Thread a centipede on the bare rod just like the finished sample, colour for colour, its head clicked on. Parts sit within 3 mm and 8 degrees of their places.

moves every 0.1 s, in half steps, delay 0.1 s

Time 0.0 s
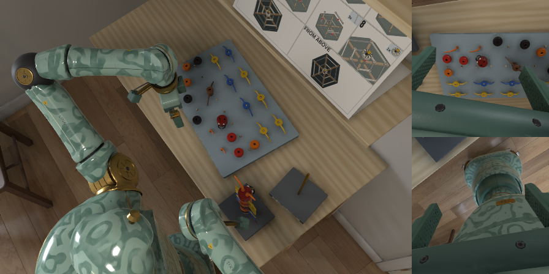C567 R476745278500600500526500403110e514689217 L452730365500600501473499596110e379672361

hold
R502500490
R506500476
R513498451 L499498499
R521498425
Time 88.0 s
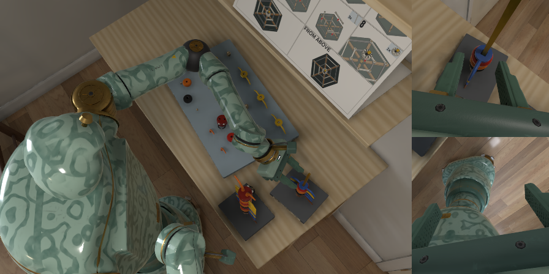C567 R468730262500600500510500401110e476684191 L534765321563571468454500411042e465719402

L420524592500526500500
L418524591500526500500
L416524591500524500500
L414522590500520500500
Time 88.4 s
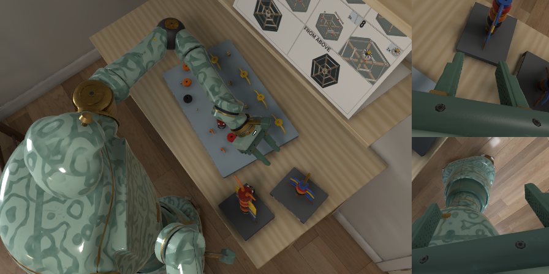C567 R468730262500600500510500401110e476684191 L518768340557571458440500420042e445718421

L413522589502516501500
L411520587502512501500
L409518586500510503500
L409518586499508502500
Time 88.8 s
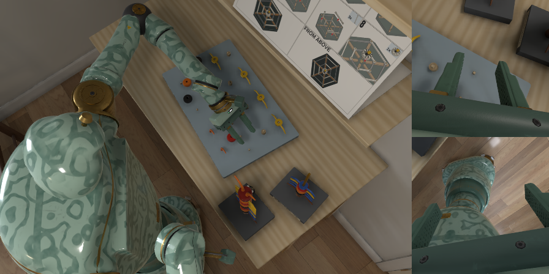C567 R468730262500600500510500401110e476684191 L499773359551571452431501428042e420713432

L409518586
L409516586500502500500
L408516585e386470488
L409516586e391476479
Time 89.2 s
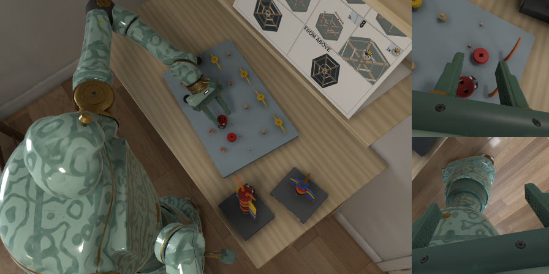C567 R468730262500600500510500401110e476684191 L480776377549571450428500430042e394706434

L411516585500498500500e395482471
L411516585498496499500e402488465
L419516578498496499500e412500462
L429518569498496499500
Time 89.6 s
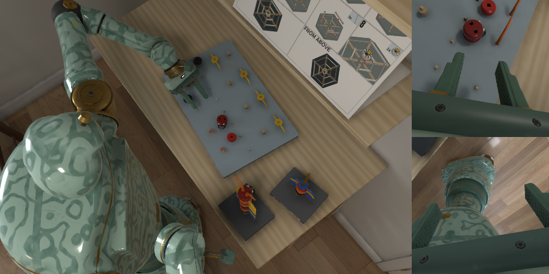C567 R468730262500600500510500401110e476684191 L460779395550571450429500429042e372702428

L453522545
L477524522
L494518508
hold
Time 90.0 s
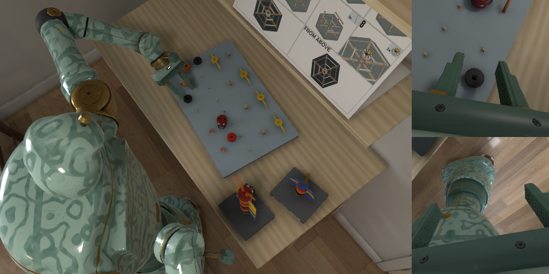C567 R468729262500600500510500401110e476684191 L450784405551570450430500428042e363704424

hold
hold
L498510499
L500522497503500500500
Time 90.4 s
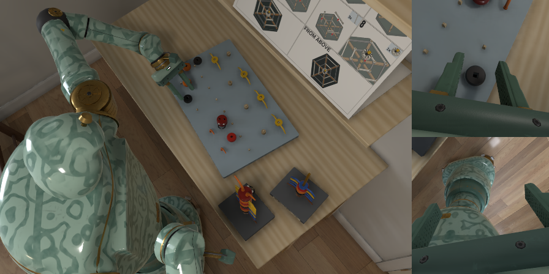C567 R468729262500600500510500401110e476684191 L450785405551570450430500428042e363704424

L501534498
L500540500
L500534500500498500500
L500524500
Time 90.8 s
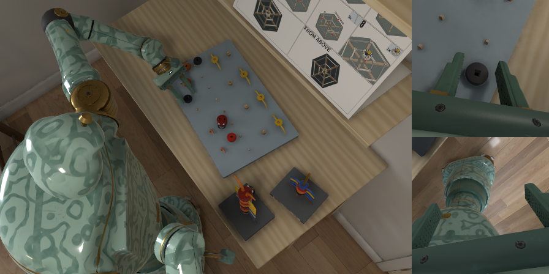C567 R468729262500600500510500401110e476684191 L450791404551571451430501428042e366707426

hold
hold
hold
L498500499500500500482
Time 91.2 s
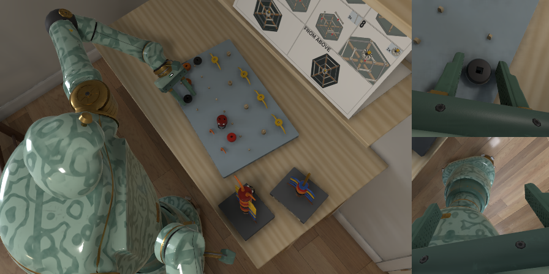C567 R468729262500600500510500401110e476684191 L450795404551571451431501428042e367708426

hold
L500500500
hold
hold
L500500500500500500490
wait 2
L498484499
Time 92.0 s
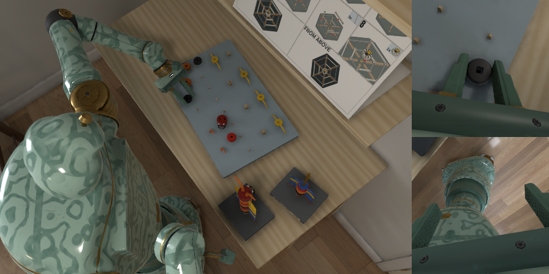C567 R468729262500600500510500401110e476684191 L450795404551571451431501428031e367708426

L503466497
L518446484
L541434466500502500500
L568440445500506500500e545484521
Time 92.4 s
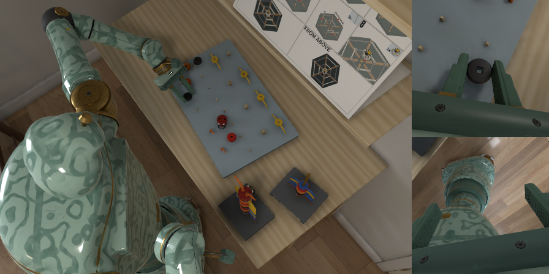C567 R468729262500600500510500401110e476684191 L451788403551571452431501428031e366705426

L586452426500510503500e574500532
L592454418502510501500
L588450417500506500500
L584446416
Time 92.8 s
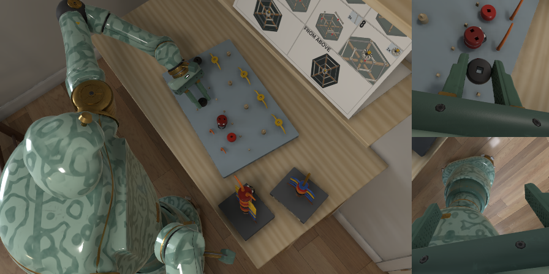C567 R468729262500600500510500401110e476684191 L468777389547572449427500432031e380703431

L581442416500500500500
L579438415
L578436417
L577434418499496502500
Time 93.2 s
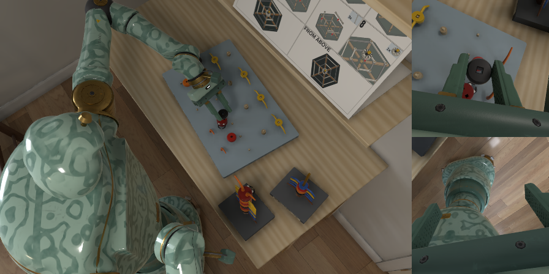C567 R468730262500600500510500401110e476684191 L486765371547572449426500433031e400707435

L575434417e615504485
L575434417498496499500e615492475
L575434417500496497500
L576434415500494500500
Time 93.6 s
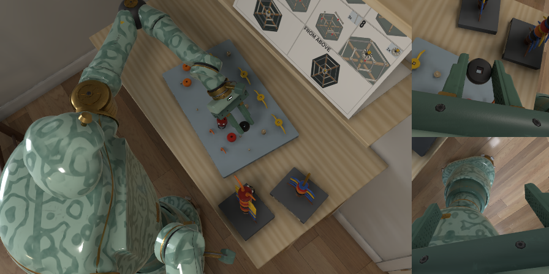C567 R468729262500600500510500401110e476684191 L503751353547572450427500431031e425708431

L576436415
L579442415498496499500
L582446415
L586454413498496499500
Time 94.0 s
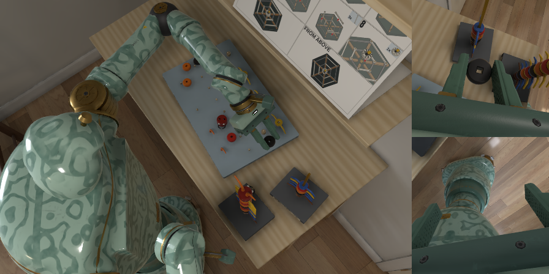C567 R468730262500600500510500401110e476684191 L520738335549572451430499429031e449704419

L589466413e582478412
L585486420498498496500e569486412
L577506431
L552518455
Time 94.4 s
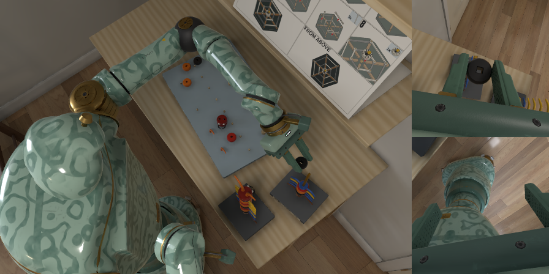C567 R468730262500600500510500401110e476684191 L539731316550572452431499428031e467699400

L530524476
L513516493
hold
hold
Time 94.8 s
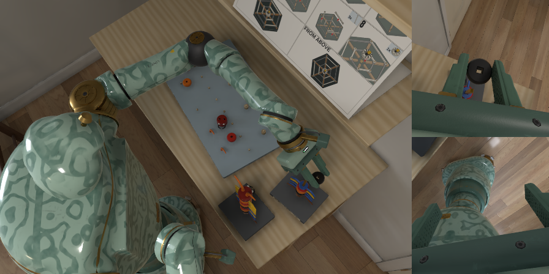C567 R468730262500600500510500401110e476684191 L547735309551571451431500428031e472701392

hold
L490502512500496500500
L481502523499494502500
L479504526498494499500
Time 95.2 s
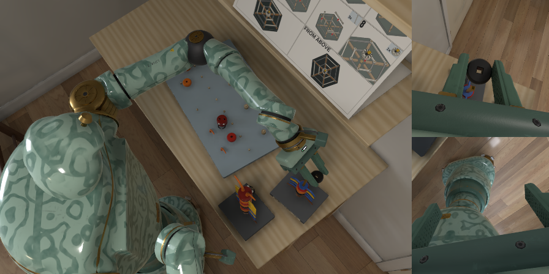C567 R468730262500600500510500401110e476684191 L546735311552571452432500426031e472701393

L482506522500494500500
L488510511500496500500
L496512502
L500516500
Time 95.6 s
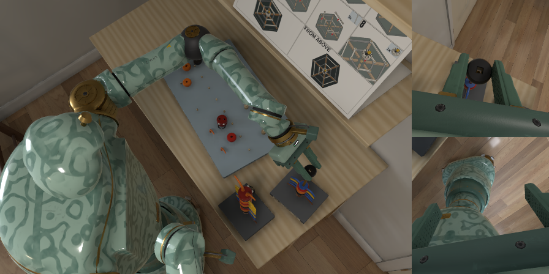C567 R468730262500600500510500401110e476684191 L543737315554570454435500424031e469702398

L500520500
L499534502
L499554502
L500578503
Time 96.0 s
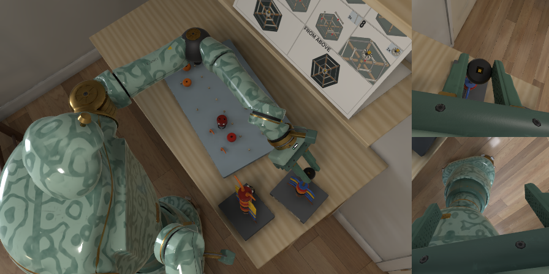C567 R468730262500600500510500401110e476684191 L543742314554570454435500424031e469705398

L500592503
L500588503500498500500
L500576503
L500554503
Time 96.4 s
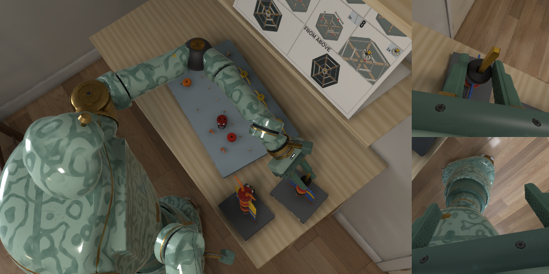C567 R468729262500600500510500401110e476684191 L543760314554570453435499424031e469715397

L500532503500500500512
L500514503
hold
L500498500
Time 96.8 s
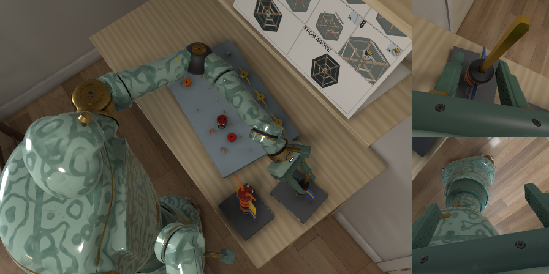C567 R468730262500600500510500401110e476684191 L543767315554570454435499424043e468719397

hold
hold
L489492507
L479486519
L468484546
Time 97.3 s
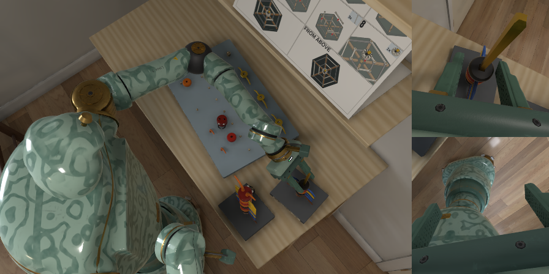C567 R468730262500600500510500401110e476684191 L541766316554570454435500424043e468719397

L464492573e456484564
L470514597500506500500
L483536610500512500493
L487542618500512500500
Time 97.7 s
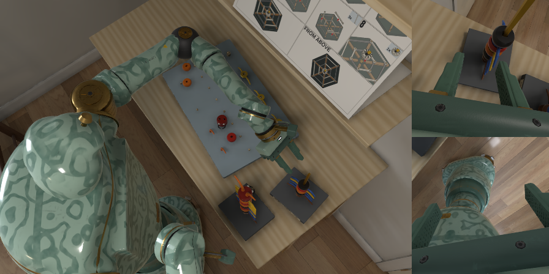C567 R468730262500600500510500401110e476684191 L535766332553570452433500426043e459717410

L487538621498510499500
L484534621500510500500
L483532620501510498500
L485530611501510498500
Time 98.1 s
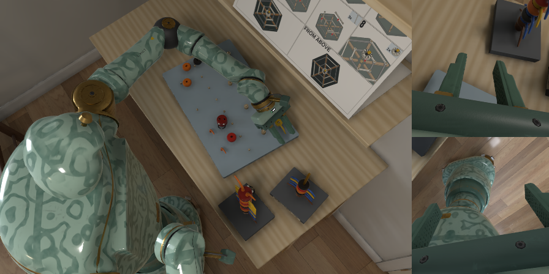C567 R468729262500600500510500401110e476684191 L532775358549570448427500431036e445719421

L487530595502508501500
L494530562
L497528529
L498516509
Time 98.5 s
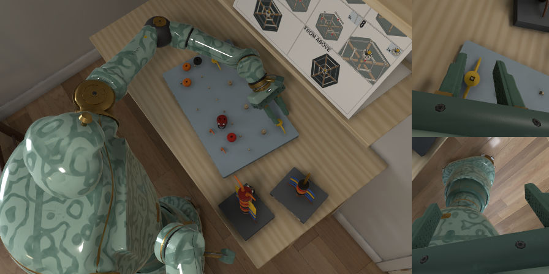C567 R468729262500600500510500401110e476684191 L530781375546571446425499434036e438721425

hold
hold
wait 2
L500510497
L500522497
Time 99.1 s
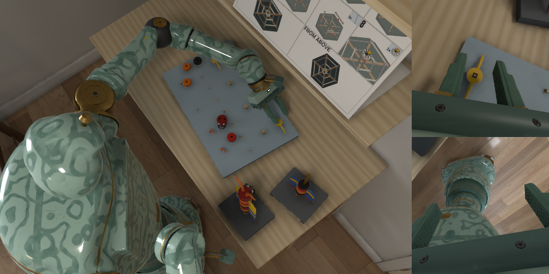C567 R468730262500600500510500401110e476684191 L530783376546571447425500434036e437722424

L501536498500500497500
L501544498
L500538500
L500524500
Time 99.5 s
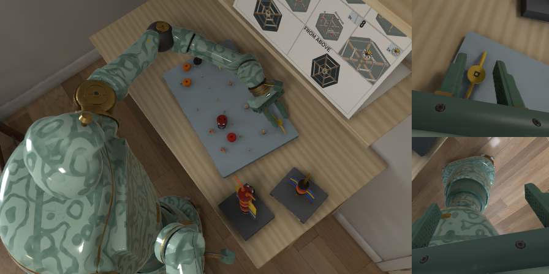C567 R468730262500600500510500401110e476684191 L530790375547570446424500435036e438726423

L500512500
hold
hold
L498498499500500500482
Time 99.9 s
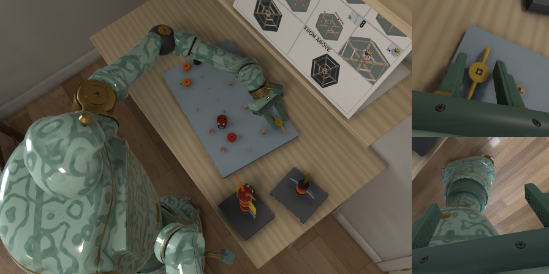C567 R468730262500600500510500401110e476684191 L530793375547570446424501435036e439728422

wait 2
L499500502
hold
L500500500500500500490
hold
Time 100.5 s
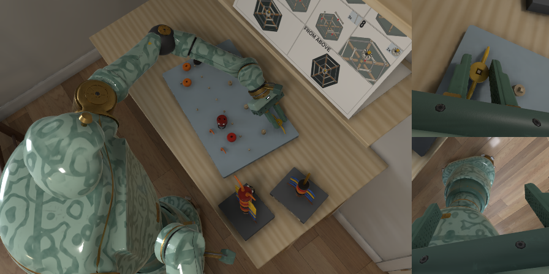C567 R468730262500600500510500401110e476684191 L530793375547570446424500435024e439728422

hold
hold
L498486499
L497468497
L497444487
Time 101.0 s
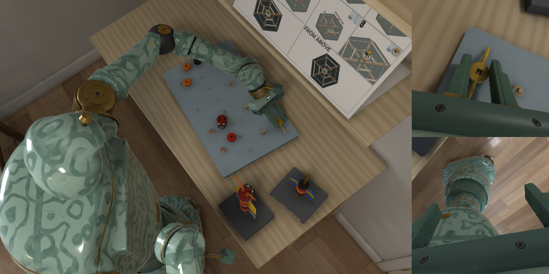C567 R468730262500600500510500401110e476684191 L530792375547570447424501434024e439728422

L497428469
L498422442498496499500e508458506
L497424415497492497500
L498424403495490496500
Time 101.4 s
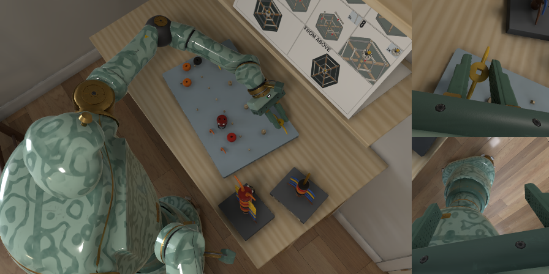C567 R468729262500600500510500401110e476684191 L530777367549570447426501433024e439720424

L498424403494488498500
L502422409494486498500
L507416413497486497500
L510410421498484499500
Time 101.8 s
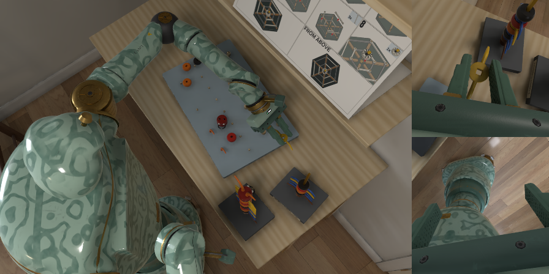C567 R468730262500600500510500401110e476684191 L530760347555567450433500426024e444714422

L515406430499482502500
L523402436500480503500
L531406440503480505500
L543422432505484507500
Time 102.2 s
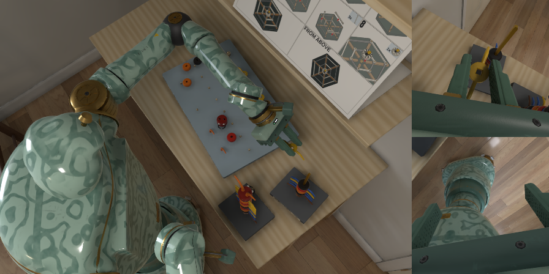C567 R468730262500600500510500401110e476684191 L535740332561567458443500418024e455707414

L553448422505490507500
L557484423
L551516433502502501500e545498426
L537528458
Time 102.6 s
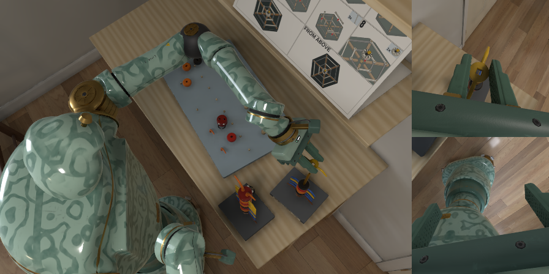C567 R468730262500600500510500401110e476684191 L546732316560571464448500414024e469699397

L522524479
L508516493
hold
hold
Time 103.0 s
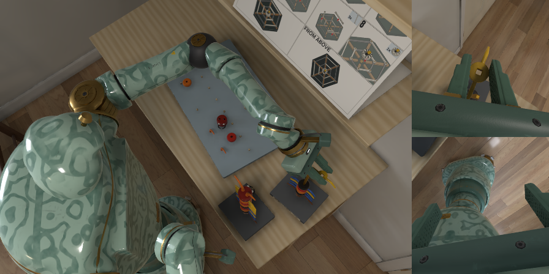C567 R468730262500600500510500401110e476684191 L550736311560571463448500415024e473700390

hold
L485500506
L470502512
L463504514499502502500
L467506512
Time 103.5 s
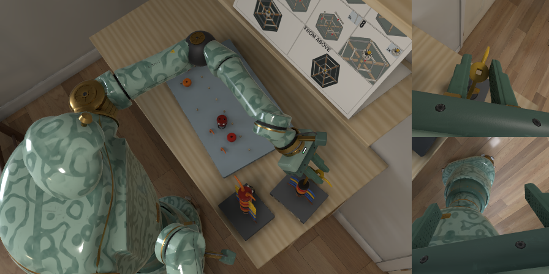C567 R468730262500600500510500401110e476684191 L547736313560571463448500415024e472701392

L482510506
L493514502
L498516499
L500516500
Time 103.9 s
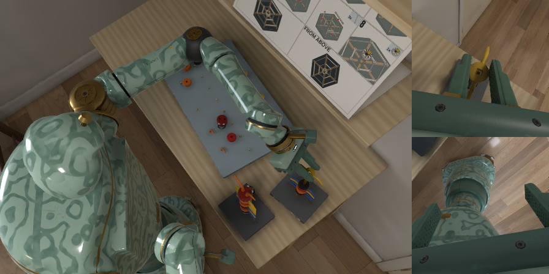C567 R468730262500600500510500401110e476684191 L543739314559571462447499415024e470702396

L500526500
L499542502
L499562502
L499576502
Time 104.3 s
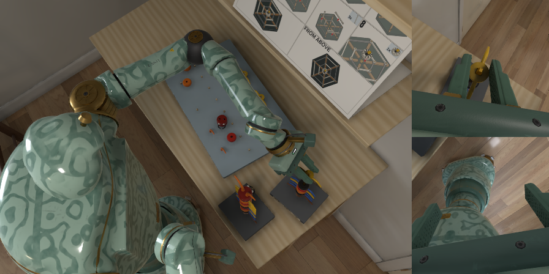C567 R468730262500600500510500401110e476684191 L543745314559571462447499415024e470705396

L499572502
L499560502
L499540502
L500524500501500498512
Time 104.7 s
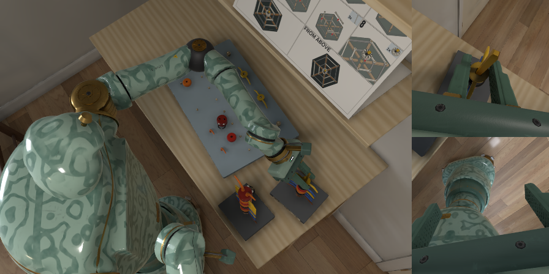C567 R468730262500600500510500401110e476684191 L543759314559571462446499416024e470714395

L499510502
hold
L500498500
hold
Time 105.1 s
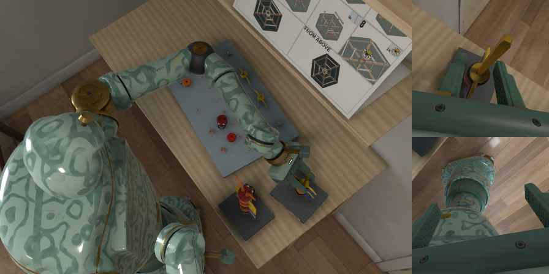C567 R468730262500600500510500401110e476684191 L543763314560571462446500416036e470716395

hold
hold
L489492507
L475484515500500500507
L455478536
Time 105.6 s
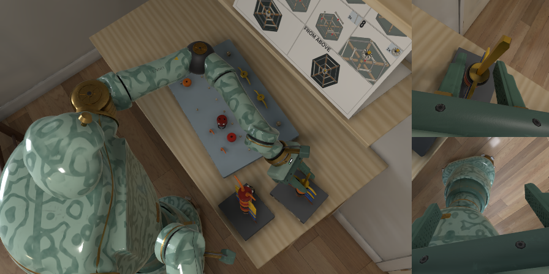C567 R468730262500600500510500401110e476684191 L542762315560571462446500416036e469716396

L437480555500502500500e457480566
L427494574500508500500
L424512588500516500500
L423522595499520502500
